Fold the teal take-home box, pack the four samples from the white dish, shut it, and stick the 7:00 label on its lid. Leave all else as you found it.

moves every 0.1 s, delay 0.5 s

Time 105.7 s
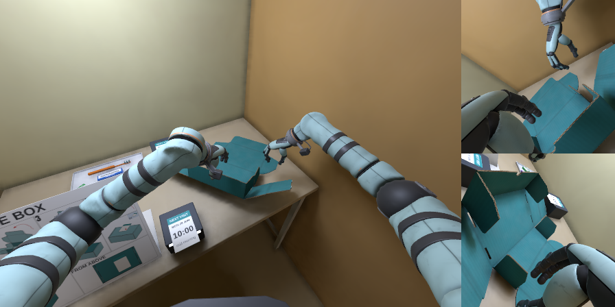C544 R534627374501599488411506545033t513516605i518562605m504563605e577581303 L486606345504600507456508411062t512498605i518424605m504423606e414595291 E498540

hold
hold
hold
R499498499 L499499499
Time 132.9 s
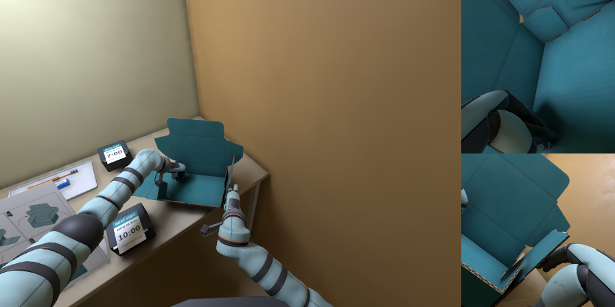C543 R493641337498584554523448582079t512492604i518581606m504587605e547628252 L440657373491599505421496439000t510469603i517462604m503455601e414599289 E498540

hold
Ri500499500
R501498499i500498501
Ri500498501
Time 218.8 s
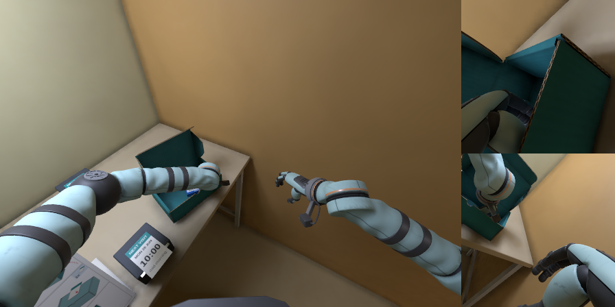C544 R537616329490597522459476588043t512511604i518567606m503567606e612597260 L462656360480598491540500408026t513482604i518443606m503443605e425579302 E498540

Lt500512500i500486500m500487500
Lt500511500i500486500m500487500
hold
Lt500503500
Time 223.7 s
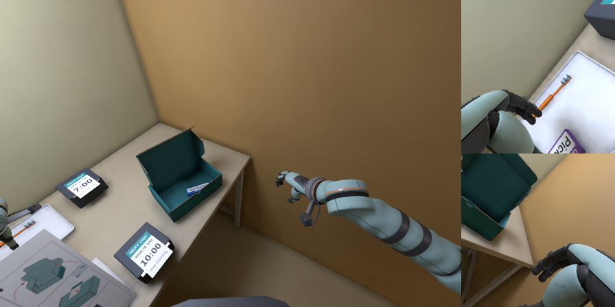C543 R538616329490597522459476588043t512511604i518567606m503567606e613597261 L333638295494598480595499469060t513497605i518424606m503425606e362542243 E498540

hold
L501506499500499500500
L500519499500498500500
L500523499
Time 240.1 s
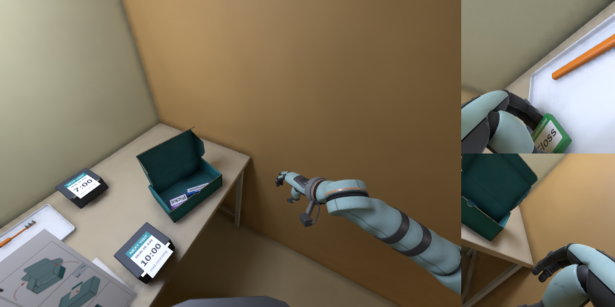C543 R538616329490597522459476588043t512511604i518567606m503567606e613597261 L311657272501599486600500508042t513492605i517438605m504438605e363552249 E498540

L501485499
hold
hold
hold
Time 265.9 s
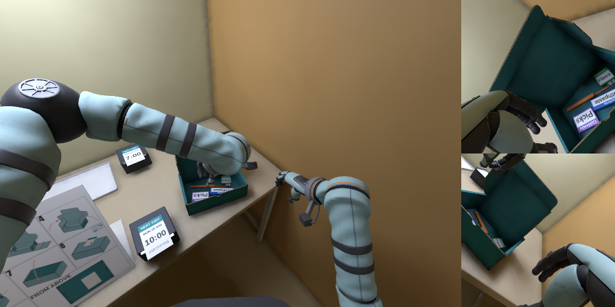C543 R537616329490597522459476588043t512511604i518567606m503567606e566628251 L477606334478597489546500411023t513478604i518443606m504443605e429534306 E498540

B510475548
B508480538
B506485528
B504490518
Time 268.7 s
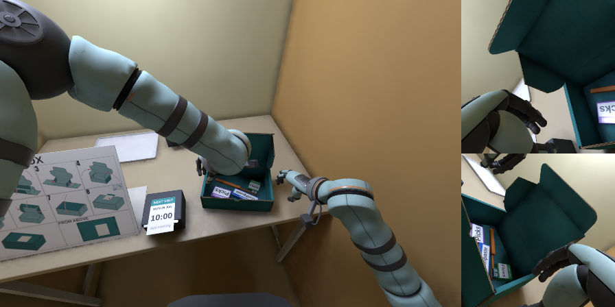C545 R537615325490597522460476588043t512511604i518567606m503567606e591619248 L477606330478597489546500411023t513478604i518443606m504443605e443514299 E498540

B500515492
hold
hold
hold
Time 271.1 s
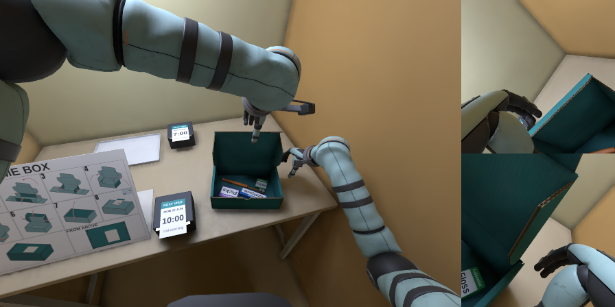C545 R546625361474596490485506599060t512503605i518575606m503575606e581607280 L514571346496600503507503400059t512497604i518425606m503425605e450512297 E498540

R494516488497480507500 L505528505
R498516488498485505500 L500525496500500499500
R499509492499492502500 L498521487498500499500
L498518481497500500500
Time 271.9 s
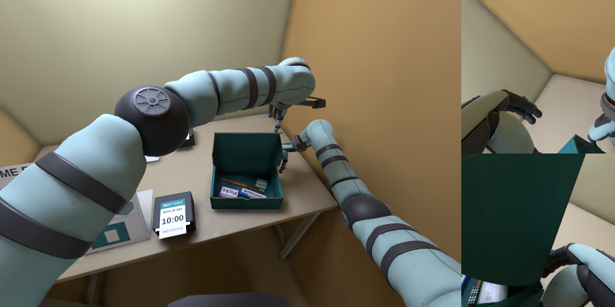C545 R538635363471583453433517572060t512503604i518575606m503575606e571595295 L531586367500600503499503400060t512497604i518425606m503424605e469535299 E498540

L499510474
L498509473
R499498498 L498510473t501500500
L499512474501500500500
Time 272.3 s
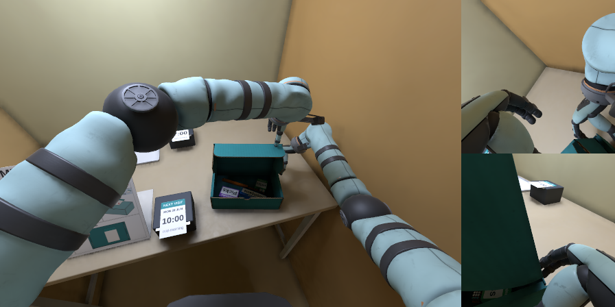C545 R538635363471584453432517571060t512503604i518575606m503575606e571595295 L531593358500600499499499400061t513498604i518425606m503424605e464534300 E498540

L499513477
L499514479501500500500
L499514481502500500500t500501501
L499514484503500500500
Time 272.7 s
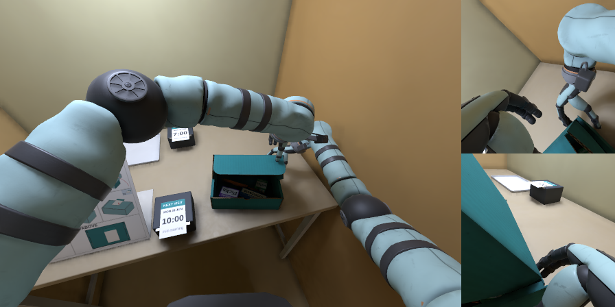C545 R538635362471584453432517571060t512503604i518575606m503575606e571595295 L531598346500600499499499400059t512497604i518425606m503424605e462530300 E498540

L499515492506500500500t500501500
L499515500509500500500t500501500
L499514506509500500500t500493500i500504500m500502500
L499513510507500500500
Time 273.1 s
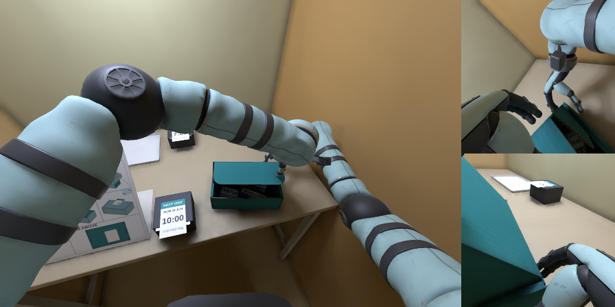C545 R538635363471584453432517571060t512503604i518575606m503575606e571595295 L531604337500600501499501400059t513496604i518425606m503424605e463529300 E498540

L499513512506500500500i500503500
L499513511506500500500t500492500i500503500m500503500
L498515508506500500500
L499517504506500500500
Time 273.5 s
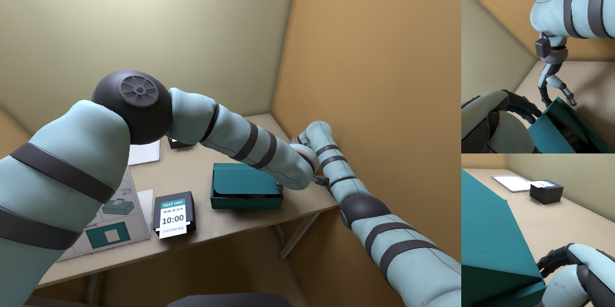C545 R538635363471584453432517571060t512503604i518575606m503575606e571595295 L531611335500599511499511401063t513500605i518424606m503424605e467532299 E498540

Ri500498500 L499517499506500500500m500501500
L499515494i500501500e500520502
L499508491495500500500t500495500i500499500m500501500
Ri501497500 L499501491486499500500t500496500m500501500
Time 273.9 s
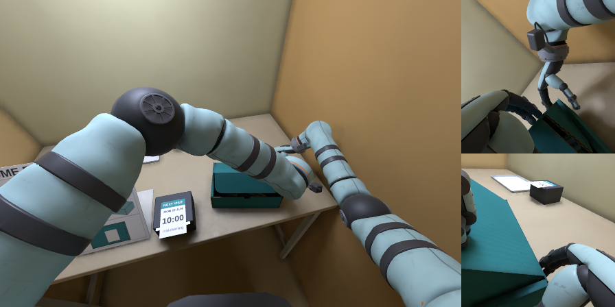C545 R538635363471584453432517572060t512503604i518577606m503575606e571595295 L531617340500598520499520402058t513498605i518427605m503426605e469538299 E498540

L500500491480500500500t500498500
L500503491478500500500t500497500
Ri500501500 L500508494478500500500
L499510497480500499500m500502500
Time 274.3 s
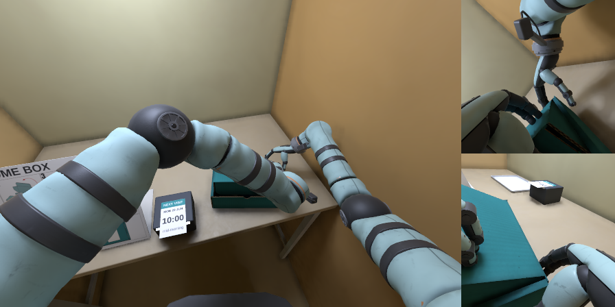C545 R538635363471584453432517572061t512503604i517577605m503575606e571595295 L531624339500597526499526403060t513498604i518426605m503424605e469543300 E498540

L499506499488500499500t500501500i500498500
hold
hold
R499481503501502499500 L495485496499500500500t500496500i500503500m500503500
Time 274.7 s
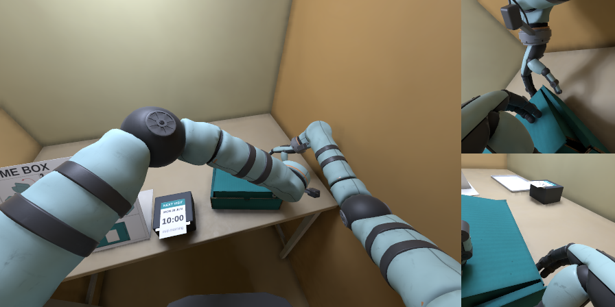C545 R538635362471584453432517571059t512503604i518574605m503575606e571595295 L531625334499600497500497400059t513496604i518426605m503423605e466546301 E498540

R499465509503505497500 L488470492498500500500t500491500i500509500m500509500
R497465513507511494500e502497501 L472470483495499499500t500487500i500512500m500512500
R495470516510517493500e501504496 L457479472492498498500t500488500i500511500m500512500
R495474517512520493500 L449485467490498498500t500496500i500502500m500501500
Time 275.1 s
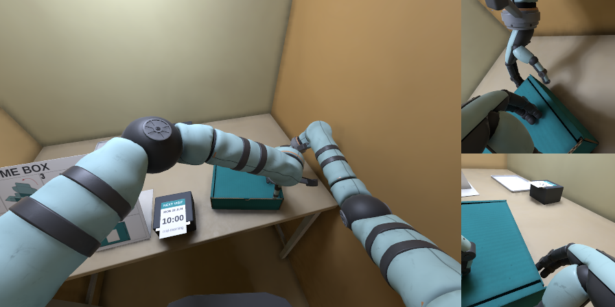C545 R538635363472584453432517571060t512503604i518575605m503575606e571595295 L531627334500599483499483401058t513496604i518426605m503425605e464549302 E498540

R496478518513521492500 L447487466489498498500t501486497i500509498m500504499
R496479518513521492500 L448487467489498498500t500499500i500502500m500503500
R496480518513521492500 L449488467489498498500t500493499i500506499m500504500
R495479518513521492500 L449488466489498498500t501484495i500512497m500507498
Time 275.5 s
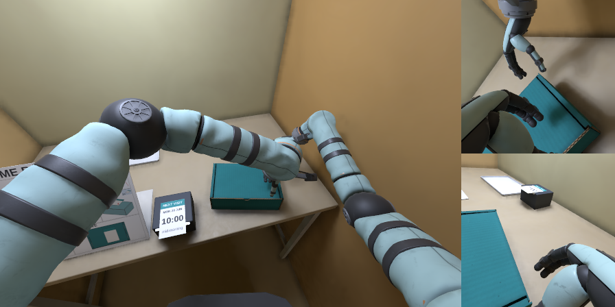C545 R537623368472589463443515581060t512503604i518575605m503575606e572595294 L523618328502597477500477403039t513487604i518435605m503434605e451538305 E498540

R495479518513521492500 L452488468490498498500t500500501i500501500m501500500
R494479518512521492500 L469492479494499500500t499507502i500495502m500499501
R495480517512519493500 Li500492502
R498489510508511496500
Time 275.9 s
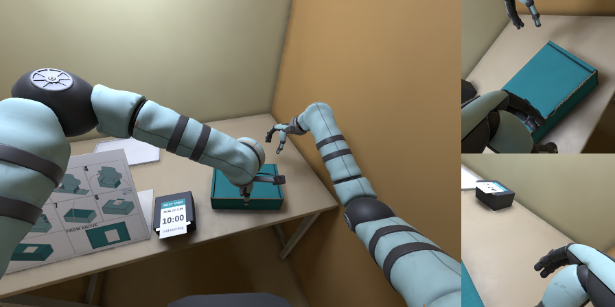C545 R536614377475596490473503596060t512503604i518575605m503575606e573596293 L501612313507593463501463407025t513478604i518441605m503439605e428530304 E498540

R500496502503504498500 L501499500
R501499499 L500499499500500500500
hold
B500501501
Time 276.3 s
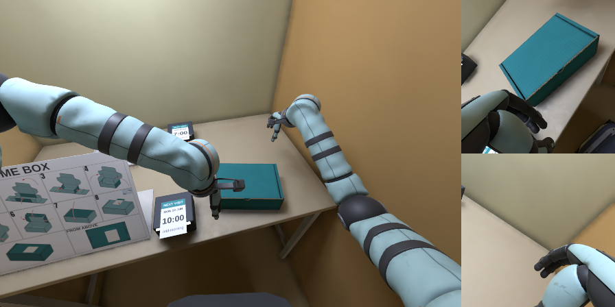C545 R535605387488598514504486599060t512503604i518576605m503575606e568595296 L486609303510588453502453412022t513477604i518443605m504441605e414528300 E498540

B500504509
B500510524
B500516541
B500521554
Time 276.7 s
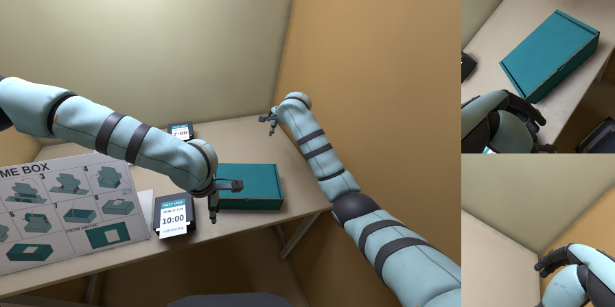C545 R534603389491598520510481598060t512503604i518575605m503575606e566595296 L485609302510588453502453412027t512480605i518441605m503440605e413528300 E498540

B499525562
R498497498500500500500 B499527565
R500497497 B500526563
L502498498 B500522557
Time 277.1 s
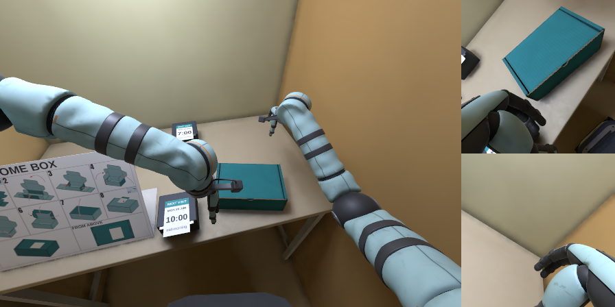C545 R534604389491598520510481598060t512503604i518575605m503575606e562595298 L485609302509588453503453412027t512480605i518441605m503440605e409528298 E498540

B499517545
B499512530
B500506514
hold
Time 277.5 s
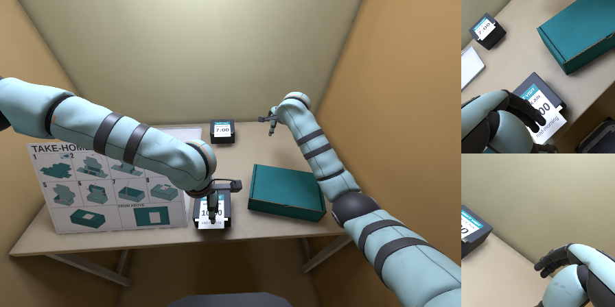C545 R534603389491598519510481598060t512503604i518575605m503575606e564595297 L486609302510588453502452412027t512480605i518441605m503440605e411528298 E498540

hold
hold
hold
hold
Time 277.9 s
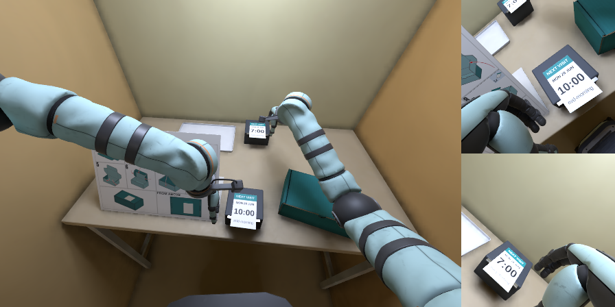C545 R535603389492598520510481598060t512503604i518575605m503575606e568595296 L486609302510588453502453412027t512480605i518441605m503440605e415528300 E498540

R492510496512502496500t500502500i500498500m500498500
R486522493523504493500t500508500i500492500m500492500
R484526491527503492500t500508500m500492500
R484528493526503492500t501509500m500497499
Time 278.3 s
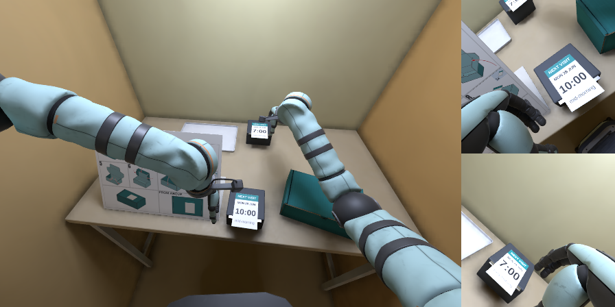C545 R534604389491598520510481598060t512503604i518575605m503575606e566595296 L485609303509588453502453412027t512480605i518441605m503440605e413528300 E498540

R487532502521503494500t500501500m500498500
R491535511516501495500t500504500i500495500m500495500
R497535518509500497500t500505500m500498500e489496506
R501530520t501520496i499487498m500494498
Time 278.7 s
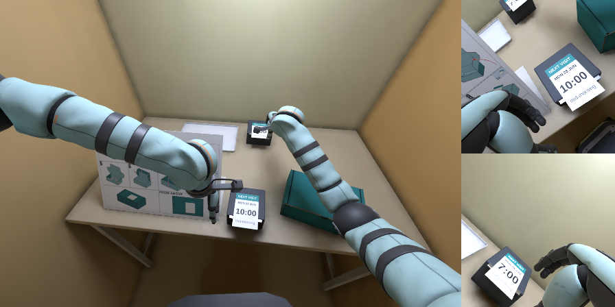C545 R531610388499591541512460591051t512507605i518571605m503571606e568605288 L486609303510588453502453412027t512480605i518441605m503440605e414528300 E498540

R502516512t500501500i500499500m500498500
R501504503
hold
Ri500502500
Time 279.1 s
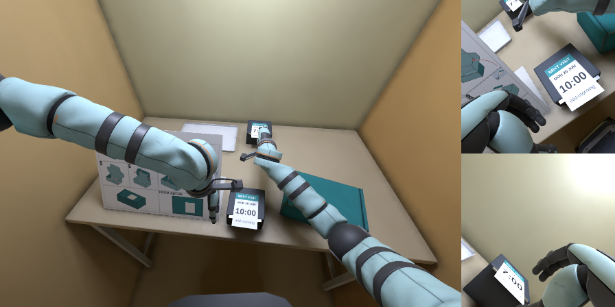C545 R527624392508576565509435575041t513512605i518566605m503566605e563608285 L485609303510588453502453412027t512480605i518441605m503440605e414528300 E498540

Rt500499500
hold
hold
R501498500
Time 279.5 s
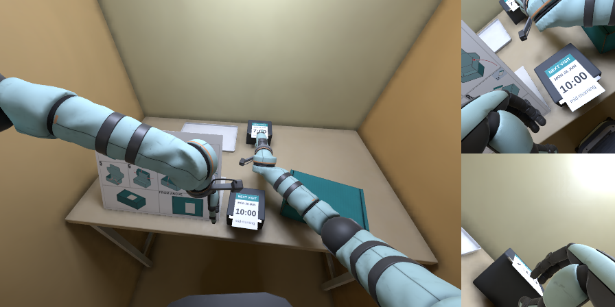C545 R527631396508575565509434575033t513517604i518562605m503563605e561607287 L485609302510588453502453412027t512480605i518441605m503440605e414528300 E498540

hold
hold
hold
R501499506t500505500i500495500m500495500
R502501513
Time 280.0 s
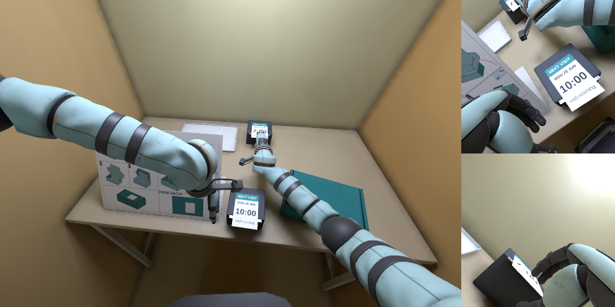C545 R527631396508575565509434575036t513515604i518563605m503563605e561607287 L485609303510588453502453412027t512480605i518441605m503440605e414528300 E498540

R502500516t500505500m500495500
R502499516t500504500i500495500m500495500
R502497515t500504500m500495500
R502496514t500504500i500495500m500495500
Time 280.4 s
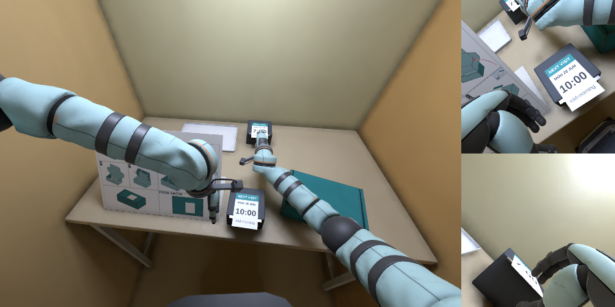C545 R528631398508575565509434575034t513516604i518563605m503562605e560606288 L485609303510588453502453412027t512480605i518441605m503440605e414528300 E498540

R502496507t500504500i500495500m500495500
R501497501t500504500i500495500m500495500
Rt500505500i500495500m500495500
Rt500505500i500495500m500494500
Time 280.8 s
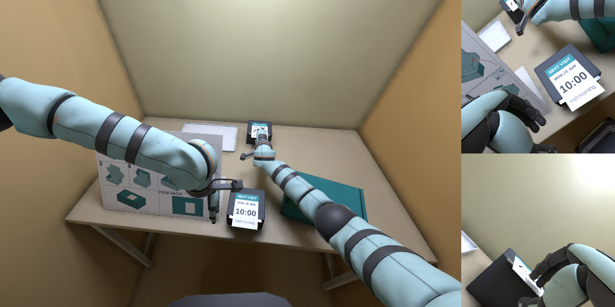C545 R528632406508575565509434575022t513522605i518556605m503556605e555599294 L485609303510588453502453412027t512480605i518441605m503440605e414528300 E498540

Rt500505500i500495500m500494500
Rt500506500i500495500m500499499
Rt500501500i500494500
Rt500505498i500498499m500495498
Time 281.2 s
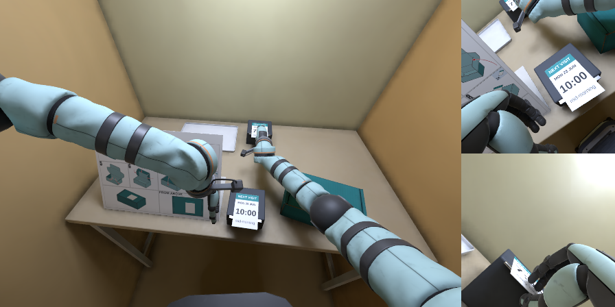C545 R529631408508575565509434575011t513526605i518551605m503550606e553597296 L486609303510588453502453412027t512480605i518441605m503440605e414528300 E498540

Rt501509497i499495498m500495499
Rt501510497i499496497m500495499
hold
hold
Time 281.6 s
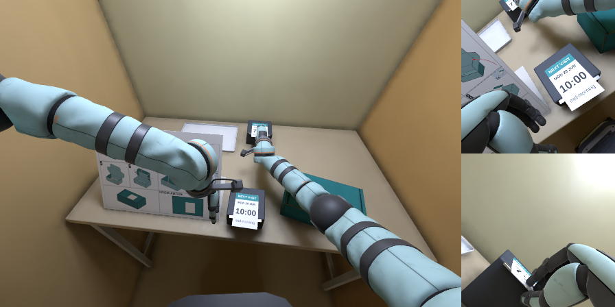C545 R529631408508575565509434575007t513528606i518547606m503549606e554597296 L486609303510588453502453412027t512480605i518441605m503440605e414528301 E498540

Ri500496498m501495498
Rt501508497i500495498m501494497
R501499498t501509497
R500492496
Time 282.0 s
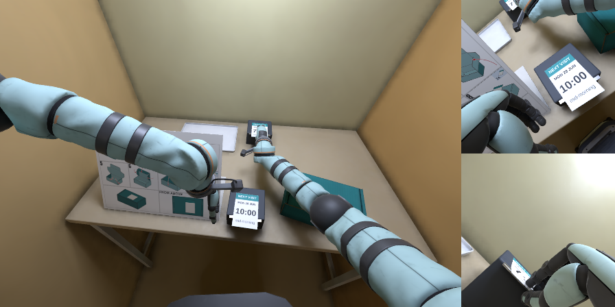C545 R529631408508575566509434574005t513529605i517546606m503547606e554597296 L486609303510588453502453412027t512480605i518441605m503440605e414528301 E498540

R499484494t500508498i499494498m500492497
R499478490501500500500t499505498i499493497
R499476487503500500500m500496498
R499477488504500500500t500505498m500498499
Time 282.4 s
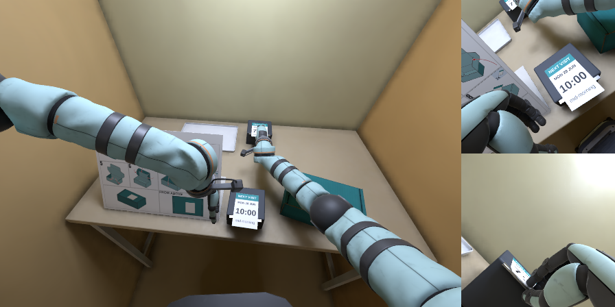C545 R529630408508575566509434574002t513531604i518545605m504548606e554597296 L485609303510588453502453412027t512480605i518441605m503440605e414528301 E498540

R498479489505500499500t500506498e510504496
R498481488506500499500e510505495
R498482487507500499500e507508492
R499482486508500499500
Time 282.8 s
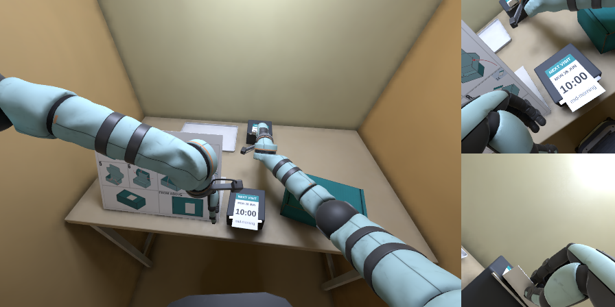C545 R529623405509574567509433573000t513534603i517543604m504543604e559600293 L485609302510588453502453412027t512480605i518441605m503440605e414528300 E498540

R499482486508500499500
R499489491
R500496496502500500500
hold
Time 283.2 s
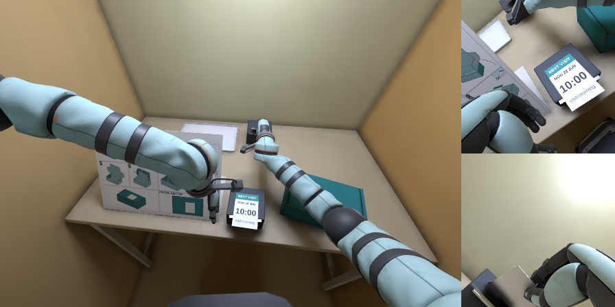C545 R528615400509568573508427567000t513534603i517543604m504543604e563604289 L485609303510588453502452412027t512480605i518441605m503440605e414528300 E498540

hold
B500500499
B500501492
B501501478
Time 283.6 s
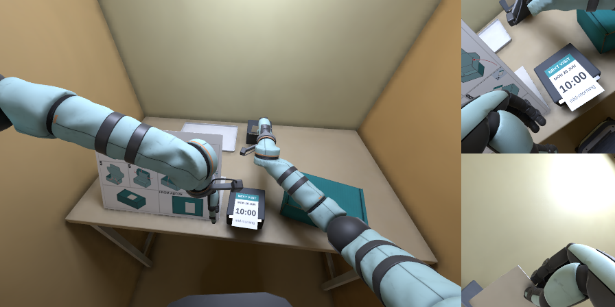C545 R527610397510562578508422562000t513534603i517543604m504543604e564606287 L485609303510588453502453412027t512480605i518441605m503440605e414528300 E498540

R500498499 B501502462
B501503449
B502504439
B502504434
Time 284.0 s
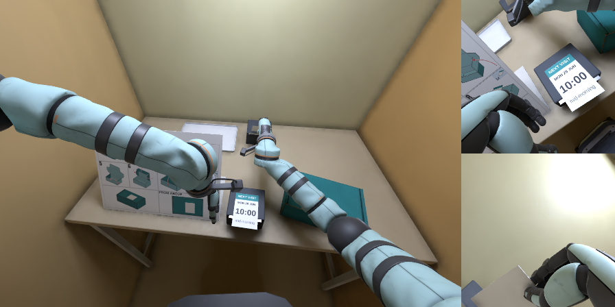C545 R527610396510562578508422562000t513534603i517543604m504543604e564606287 L485609303510588453502453412027t512480605i518441605m503440605e414528300 E498540

Rt499505498m500497498 B502505432
B502504435
B502504441
B502503452
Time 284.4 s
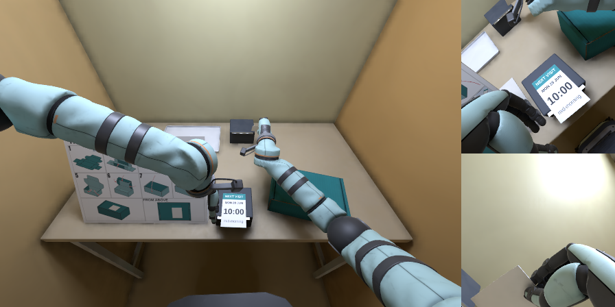C545 R527610397510562578508422562000t513534603i517543604m504543604e564606287 L485609303510588453502453412027t512480605i518441605m503440605e414528300 E498540

B501502465
B500501480
hold
hold
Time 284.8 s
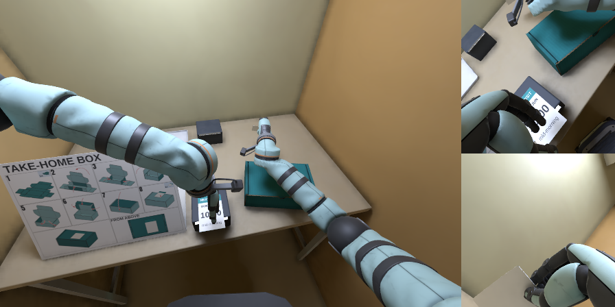C545 R527610396510562578508422562000t513534603i517543604m503542604e564606287 L485609303510588453502453412027t512480605i518441605m503440605e414528300 E498540

hold
hold
hold
hold
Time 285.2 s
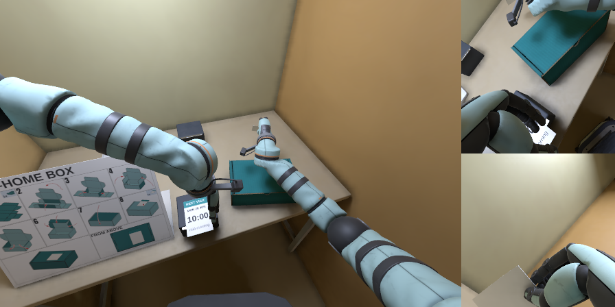C545 R527610396510562578508422562000t513534603i517543604m503542604e564606287 L485609302510588453502453412027t512480605i518441605m503440605e414528300 E498540

hold
R500492477502498500500
R499486455505496500500
R500485447506495500500e525520468
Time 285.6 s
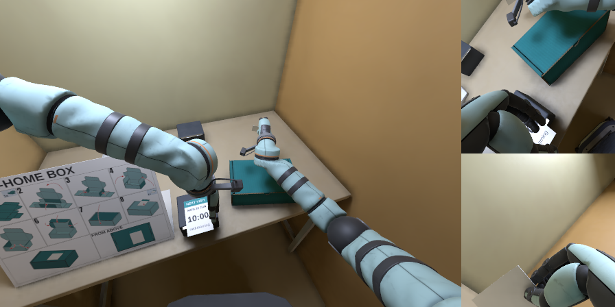C545 R527610397510562578508422562000t513534603i517543604m503542604e564606287 L485609303510588453502453412027t512480605i518441605m503440605e414528300 E498540

R500487448505495500500e524516469 L501499501501501500500
R499492449505495500500e521514467 L507501519506509499500
R499496450505495499500 L512503538512517498500
R500500451505495499500 L514504546514521497500
R499504452506495500500 L514504546514521497500
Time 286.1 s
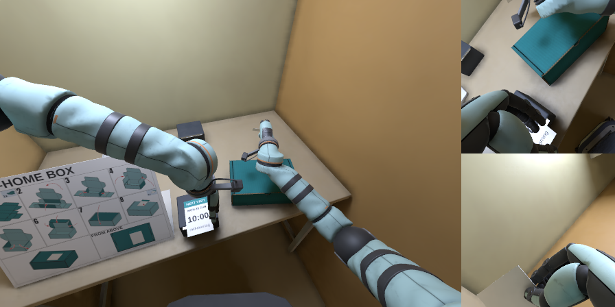C545 R527606384507559581505419558000t513534603i517543604m503542604e572613277 L486609302510588453502452412027t512480605i518441605m503440605e414528300 E498540

R499508458505496500500e515507467 L514504546515521497500
R499513466504496500500 L514504546515522497500
R499517481 L514504547515521497500
R499520493 L516505546515520496500
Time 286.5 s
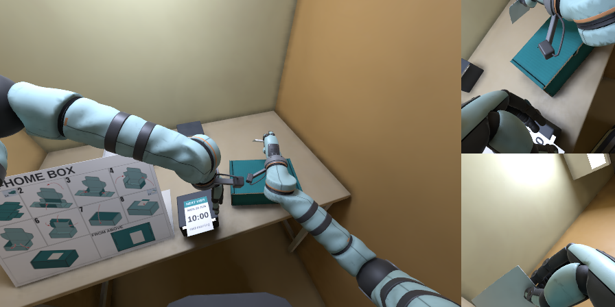C545 R527604363501553585501415553000t513534603i517543604m503542604e580619262 L489610314504592462486463408027t512480605i518441605m503440605e415533302 E498540

R500520494 L521507542513518496500
R500518490 L527509536510514498500
R500517489e501501490 L534510526507508499500
R501518489e501501492 L539511518504504499500
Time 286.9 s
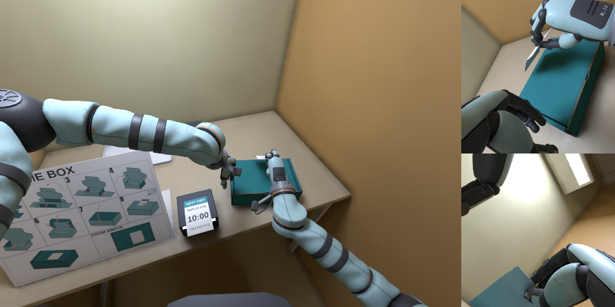C545 R526608346495547588498412547000t513534603i517543604m503542604e585622249 L495613336498598482455483413027t512480605i518441605m503440605e417543305 E498540

R501519490e500501492 L539511514
R500517492 L537513511
R499510495 L529515506
L519517502
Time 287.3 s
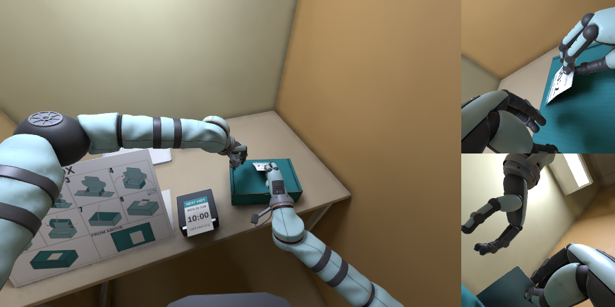C545 R526617343495547588497412547000t513534603i517543604m503542604e585623243 L505617354499600497435497424027t512480605i518441605m503440605e429552306 E498540

L510516500
L503512499
L500506499
Li500498501
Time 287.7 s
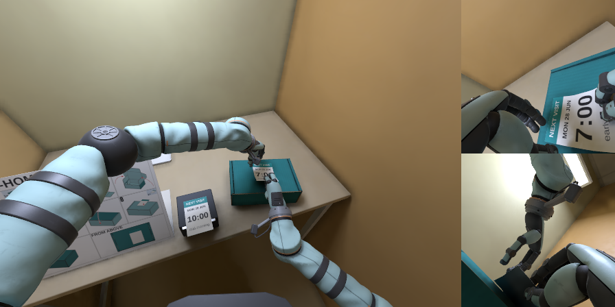C545 R526626340495547588498412547000t513534603i517543604m503542604e585623240 L521623360499600499433499426027t512480605i518441605m503440605e446560306 E498540

Lt501501500m500498501
hold
Li500497501
Lm500497501
